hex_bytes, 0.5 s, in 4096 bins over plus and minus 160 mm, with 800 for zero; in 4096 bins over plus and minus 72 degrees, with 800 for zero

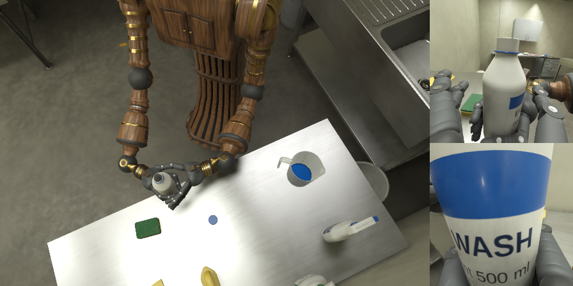R -202 1173 240, 86 0 -51, -51 0 -86, 15, tips 0 -21 142, 23 13 144, 0 12 144, -23 11 144. L -233 1101 259, -94 0 -33, -33 0 94, 117, tips 0 67 148, 23 -90 139, 0 -67 148, -23 -89 139. Camera 2191, -4 94 35, 100 5 0

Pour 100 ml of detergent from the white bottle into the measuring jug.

800800800800800800FE68007F980D8007F380680080180C8008008008008008008008008000008008117F780079179D8008008008007B07C2
